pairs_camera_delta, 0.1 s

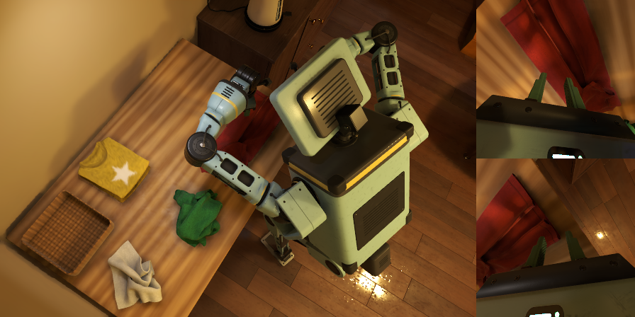R 203 -241 1578, -26 30 92, 82 -43 38, 39. L 29 -196 1501, -2 39 92, 20 90 -38, 36. Base. Camera 1412, 10 -37 -92

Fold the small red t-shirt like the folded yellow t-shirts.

R: position x=-2 y=+4 z=+1 rotation rx=+1.0 ry=-1.9 rz=-4.5 | L: position x=-2 y=-5 z=+2 rotation rx=-0.6 ry=+2.1 rz=+2.3 | base forward=+0 left=+0 turn_left=+0.0
